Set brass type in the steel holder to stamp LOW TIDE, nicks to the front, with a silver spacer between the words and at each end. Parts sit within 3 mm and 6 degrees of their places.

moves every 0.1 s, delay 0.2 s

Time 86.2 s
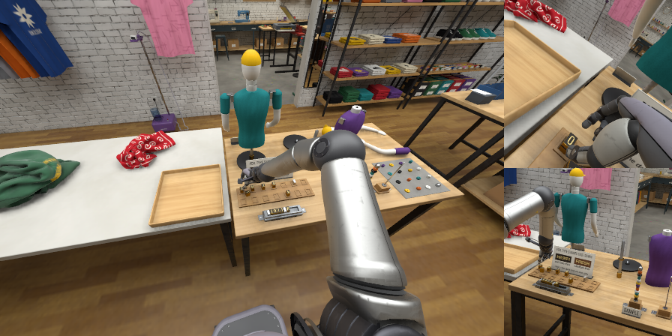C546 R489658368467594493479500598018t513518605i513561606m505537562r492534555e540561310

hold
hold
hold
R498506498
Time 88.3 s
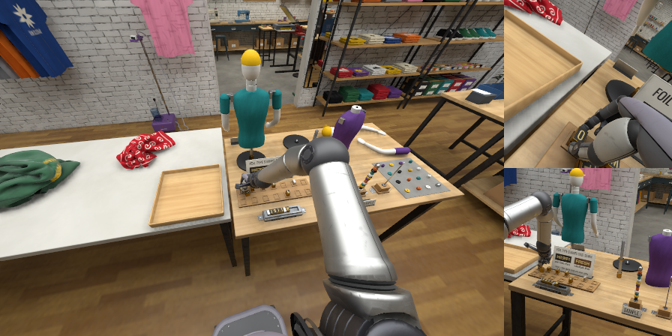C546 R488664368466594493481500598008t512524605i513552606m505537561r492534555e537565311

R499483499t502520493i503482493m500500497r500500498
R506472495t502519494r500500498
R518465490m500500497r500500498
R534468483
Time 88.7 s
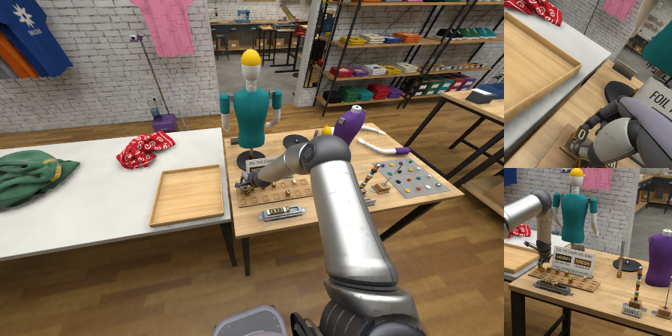C546 R488660367466594493481500598007t513525605i513552606m505537558r492534552e537562310

R546478477m500500498r500500498
R554489472m500500498r500500498
R557496470
R558498469m500500498r500501498
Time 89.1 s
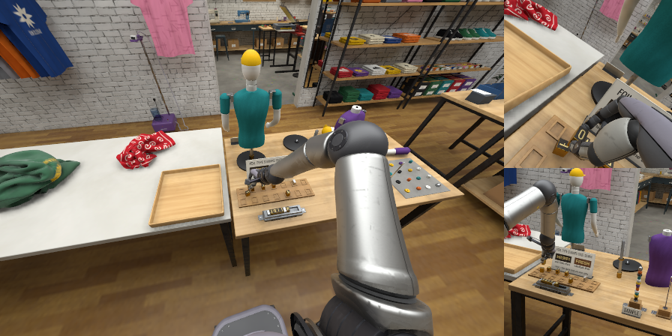C546 R502652361466594494481500598007t513525605i513552606m505537555r492534550e550553305

R557499470500501500500
R557499470
R557500470
R553503472m500501499r500501499
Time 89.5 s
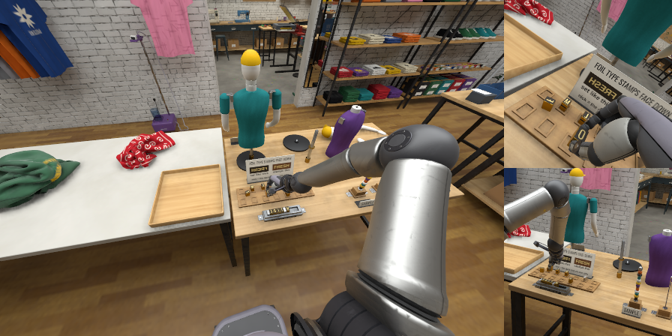C546 R525651350466594494482499598007t513525605i513552606m505537554r492535548e570551296

R547508475
R535513480
R523516486
R512515492
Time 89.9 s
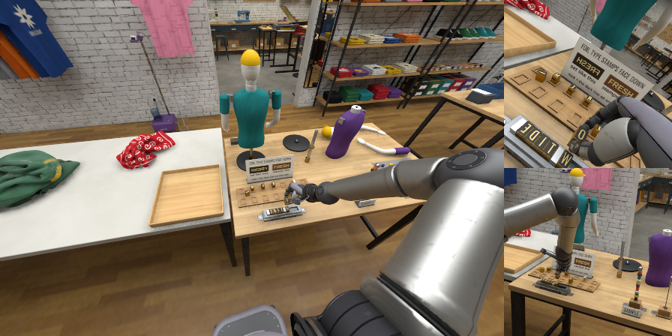C546 R539653343466594494482499598007t513525605i513552606m505538553r492536547e585555285

hold
hold
hold
hold
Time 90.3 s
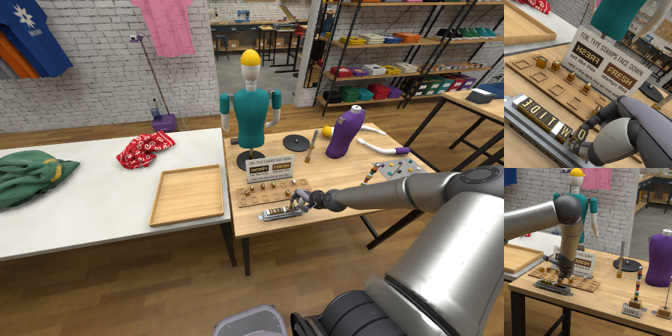C546 R542657341466594494482500598008t513525605i513552606m505538553r492536547e589559283

hold
R499501500
R498503500
R498505500
R497506500
R498506499
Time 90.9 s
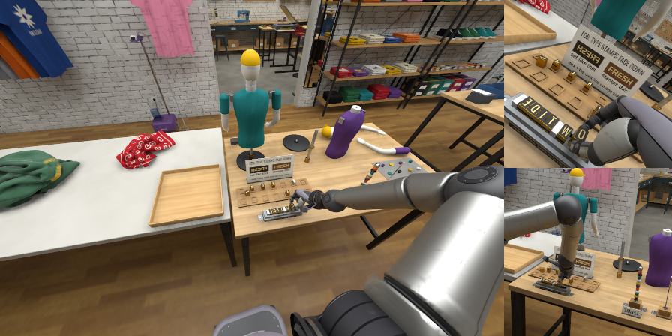C546 R542658341466594494482500598008t513525605i513552606m505538553r492536547e588559284

R498506499
R498506499
R497505499
R497505499
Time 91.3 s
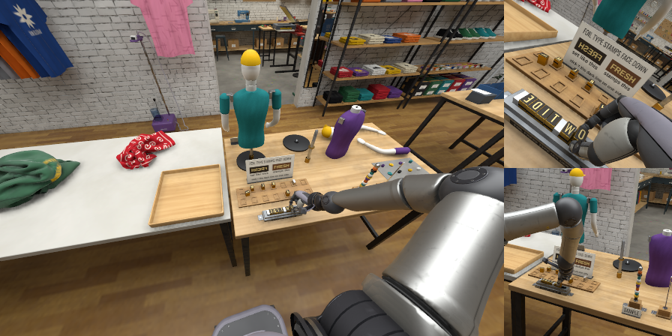C546 R541661341466594494482500598007t513525605i513552606m505538553r492536547e588561285

R498504499
R498502499
hold
hold
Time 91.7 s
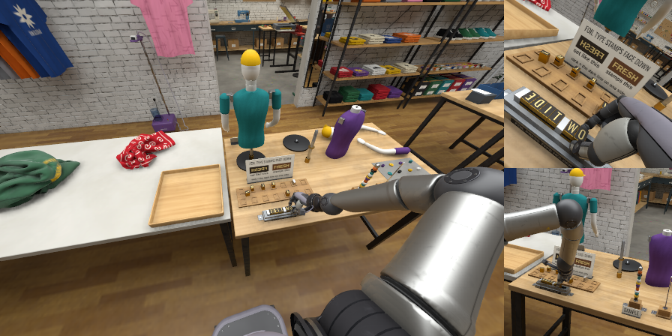C546 R541662341466594494482500598007t513525605i513552606m505538553r492536547e588562286

Rt501514496i502486495
Rt501505499i501495499
Rt500499500i500501500
Rt500498500i500502500
Rt500497500i500503500
Rt501496500i500504500
Rt501494500i500508500m500498503r500499504
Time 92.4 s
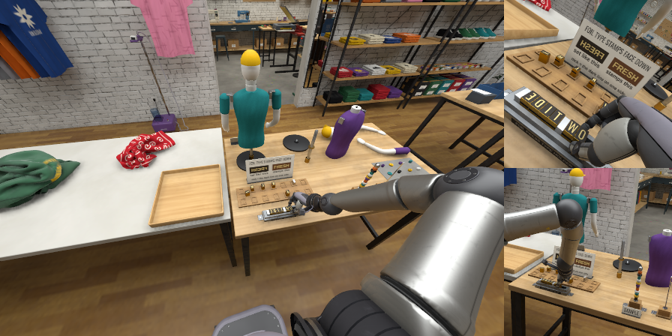C546 R541662341466594494482500598011t512523605i513554606m505538553r492536547e588562286

Rt500496499i500508499m500499503r500498505
Rm500499507r500498506
Ri500501500m500499506r500499504
R499497500i500499500m500500505r500500503
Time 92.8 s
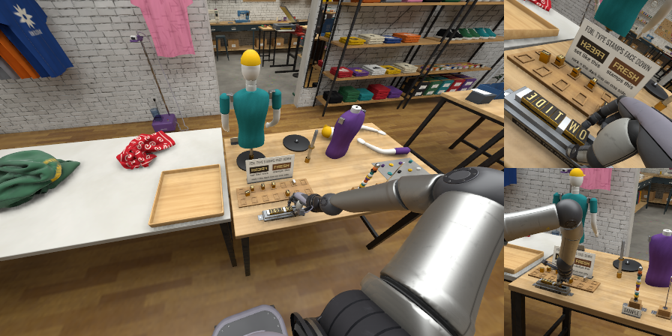C546 R541662341466594494482500598018t513518604i513561605m505537555r492535551e588562286

R500488500m500500503r500500502
R498478502t500500501
R488472513500500502500i500499500
R477473528499499504500m500500501
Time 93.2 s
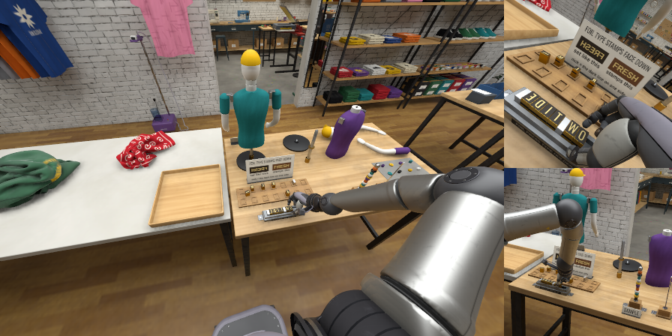C546 R541661341466594494482500598018t513518604i513561605m505536561r492534555e588560285

R467482541499499506500
R461491548498499507500
R458498551498500507500
R458500551499500507500
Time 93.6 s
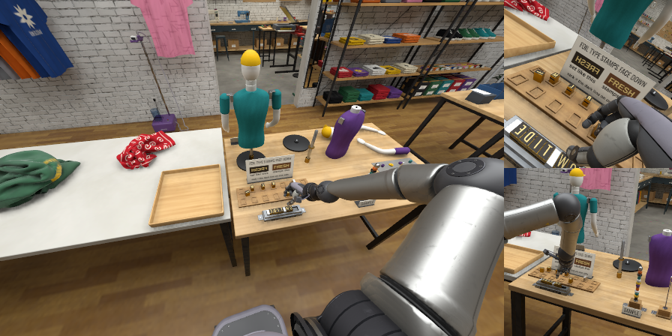C546 R533653351462592493481500598018t513518605i513560605m505536562r492534555e583560291

R462505546499500507500
R468510539500499506500
R478515526
R488518515500500502500
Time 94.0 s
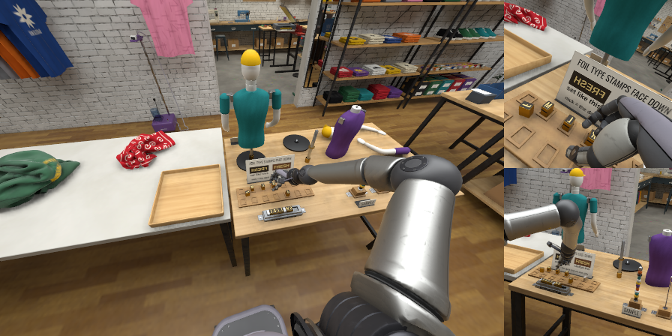C546 R520653367455589490480501598018t513518605i513560605m505536562r492534555e575570300

R495513506
R498507501
hold
hold
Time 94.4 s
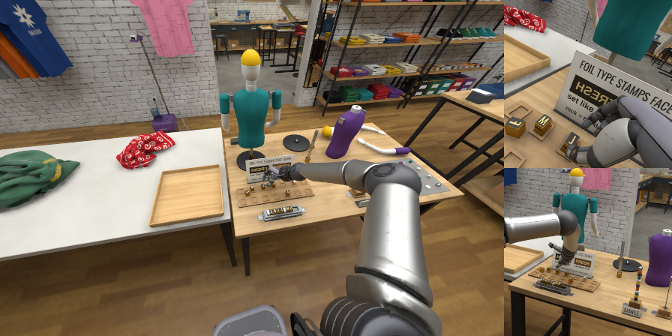C546 R515659373453588490480501598018t513518605i513560605m505536562r492534555e572577303

hold
R497505498501501500500
R496511498
R494514498
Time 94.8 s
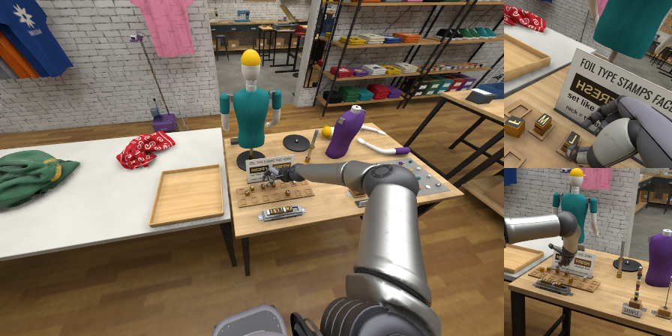C546 R515659373453588490480500598018t513518605i513560605m505536562r492534555e572577303

R495512499500501500500
R497508499
R498503499
hold
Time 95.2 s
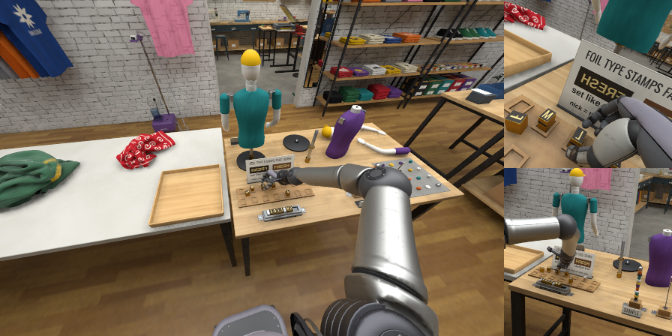C546 R514664373452587491481500598018t513518605i513560605m505536562r492534555e571580304

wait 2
Rt500506500i500496500
hold
Rt500506500i500496500
Rt500505500i500496500
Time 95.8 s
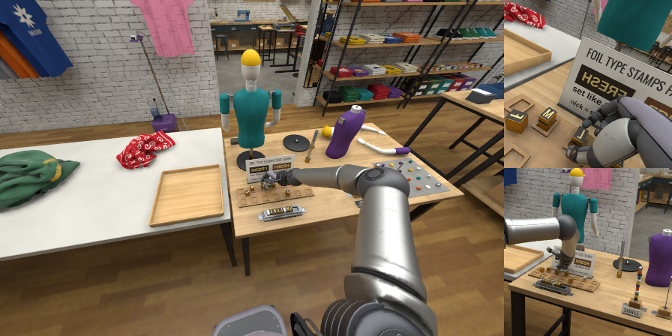C546 R514664373452587491482500598013t513522605i513558605m505536562r492534555e571580304

Rt500505499i500496500
Rt500506499i500496500
Rt500504499i500497499
Rt501510497i501491497m500500498r500500499
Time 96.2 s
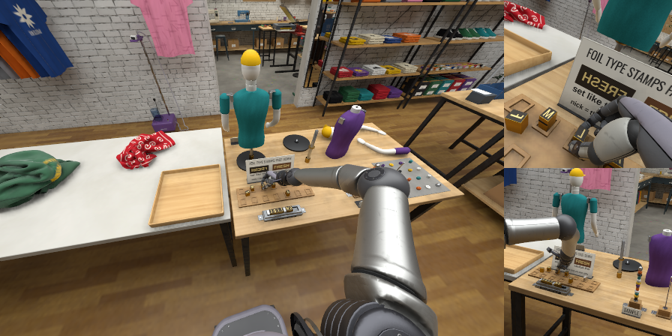C546 R514664373452587491482500598008t513526605i513555606m505536562r492534555e571580304

Rt501516495i502485495m500500497r500500497
Rt502517494i503484494
R499492499i503484494m500500497
R500480499m500500497r500500498
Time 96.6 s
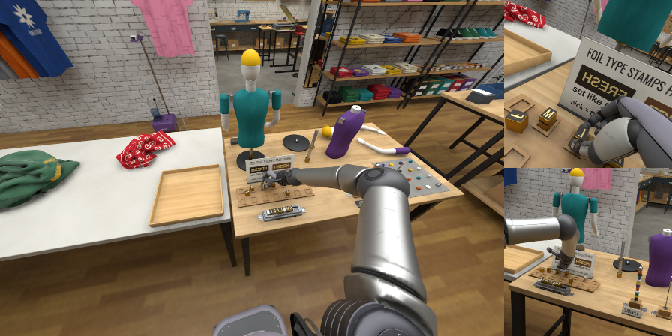C546 R514664372452587491482500598006t513527604i513554605m506536560r492534553e571580304

R507470493i502484495r500500498
R519465481m500500497r500500498
R534470467
R544481457m500500497r500501498
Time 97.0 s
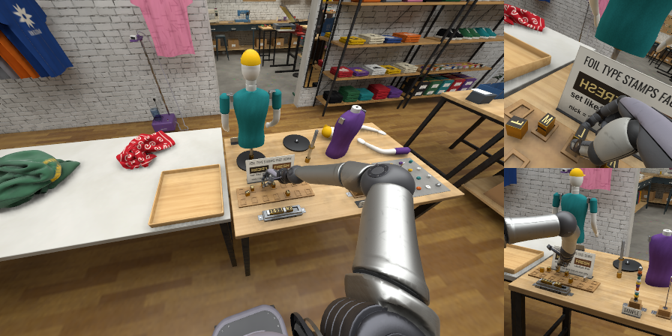C546 R516656370453588491482500598006t513527604i513554605m506537557r492534550e574573302

R549491451
R551497450
R548502451m500501499r500501498
R543507455
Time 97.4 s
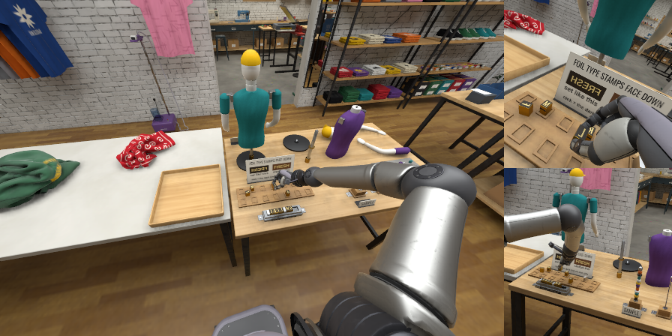C546 R530651358453588492482499598006t513527604i513554605m506537554r492535549e588567288

R532513464
R521517475
R511517485
hold
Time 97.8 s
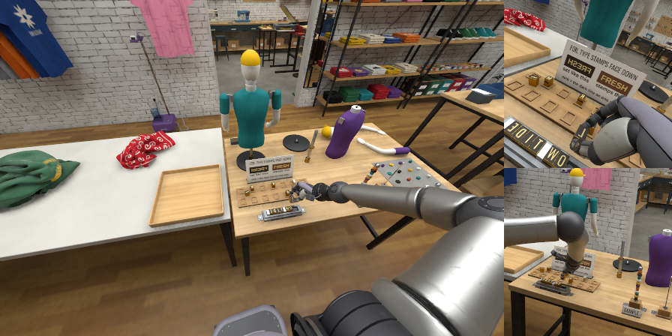C546 R544655344452587492482499598006t513527604i513554605m506537553r492536547e598571274

hold
hold
hold
R499501500
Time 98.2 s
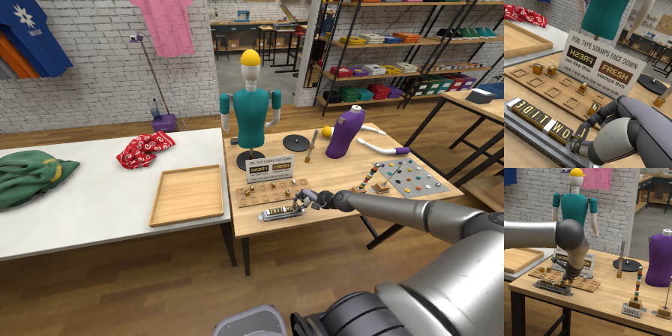C546 R546658342452588491481500598006t513527604i513554605m506537553r492536547e600573272

R499503499500501500500
R498505498501501500500
R498505498
R497506498
R498506499
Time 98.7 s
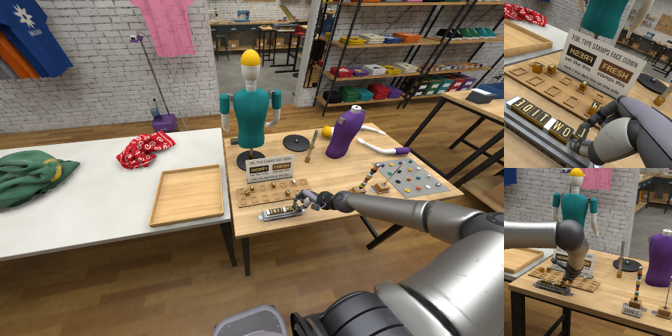C546 R546659341452588492482499598006t513527604i513554605m506537553r492536547e600574272

R498506500
R498505500
R498506499
R497504499
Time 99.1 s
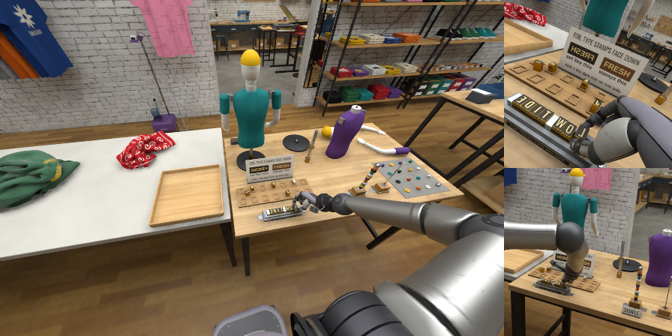C546 R545661341452588492482499598006t513528604i513555605m506537553r492536547e600576273

R497503499
R498502499
hold
hold
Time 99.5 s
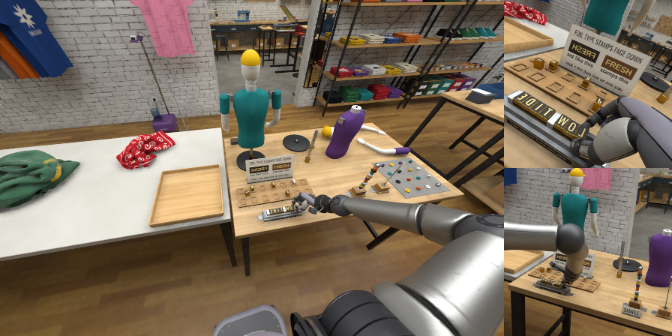C546 R545662341452588492482499598006t513528604i513555605m506537553r492536547e599577274

hold
R499500500
hold
hold
hold
R499499500
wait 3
Rt501512496i502486495m500500499
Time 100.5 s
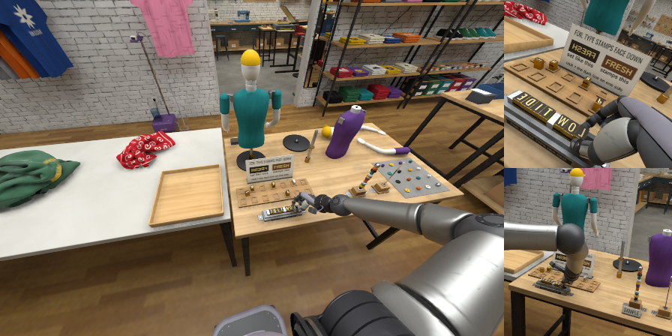C546 R545662341452588492482499598006t513528604i513555605m506537553r492536547e599577274

Rt500505499i501494499m500500499
Rt500499500i500501500m500500501
Rt500498500i500502500m500500501
Rt500497500i500503500
Rt500496500i500504500
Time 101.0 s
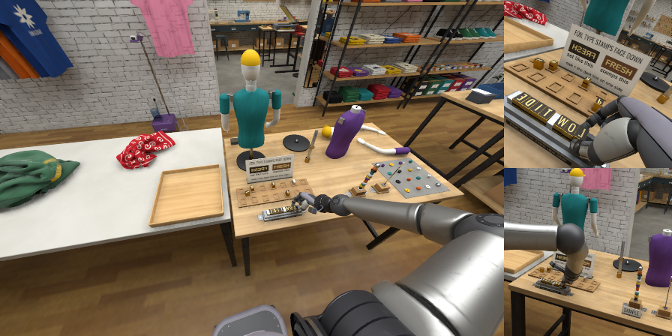C546 R545662342452588492482499598008t513526604i513556606m506537553r492536547e599577274

Rt500494500i500505500m500499503r500499503
Ri500502500m500500505r500498505
Rt500496500m500500505r500498506
Rm500500505r500499505
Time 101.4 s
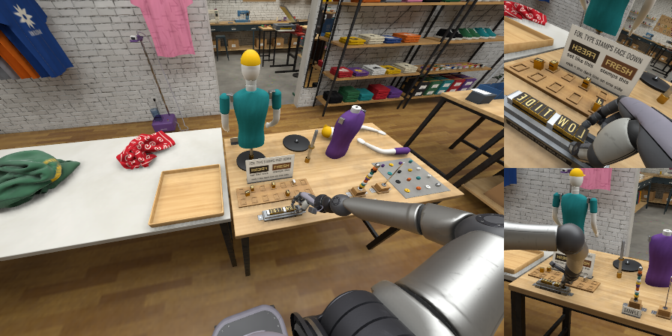C546 R545662342452588492482499598016t513520604i513561605m506537556r492535549e599577274

Rm500499504r500500504
R499490499
R499480501
R503473514500500502500
